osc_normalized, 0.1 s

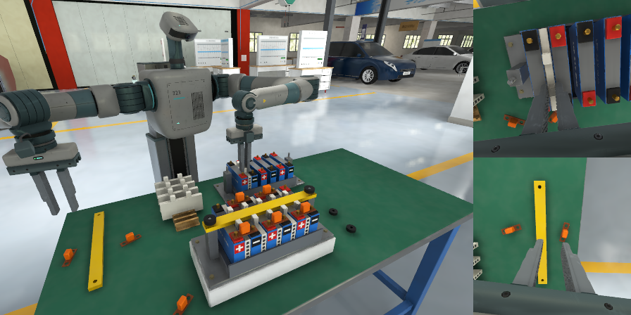R 397 -543 177, 0 0 -100, -38 -92 0, 32. L 465 26 120, 0 0 -100, 27 96 0, 12. Base. Camera 1059 -518 538, -69 59 -42, 65 76 -2

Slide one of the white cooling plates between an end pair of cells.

[0.000, 0.000, 0.000, 0.000, 0.000, 0.000, 0.50, -0.004, 0.000, -0.003, 0.000, 0.000, 0.000, 1.00, 0.000, 0.000, 0.000]
